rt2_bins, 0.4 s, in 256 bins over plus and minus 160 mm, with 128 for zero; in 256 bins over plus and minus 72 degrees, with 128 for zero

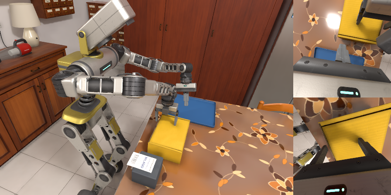R 441 49 94, 4 0 -100, 100 -2 4, 97. L 528 162 165, 22 -40 -89, -97 1 -24, 0. Base. Camera 567 -735 751, -25 80 -54, 94 33 4

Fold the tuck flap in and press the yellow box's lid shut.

0 128 127 128 128 128 128 30 103 126 136 134 126 130 255 128 128 128
